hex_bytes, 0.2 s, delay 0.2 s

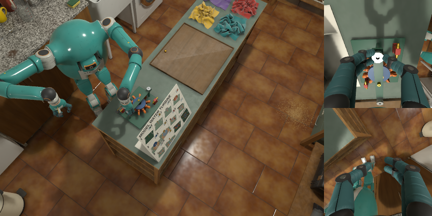R -571 1345 588, 1 100 -1, -90 0 -44, 28, tips 0 -23 145, 12 22 147, -12 22 147. L -187 1393 621, 1 100 0, -75 0 67, 16, tips 0 18 145, 12 -14 146, -12 -15 146. Base. Camera 1520, 2 91 42, 100 -2 0

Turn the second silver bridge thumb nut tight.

800800800800800800C608008008008008008008008008007FD8027F58037F9B39FDF800800800800800800800800800800800800
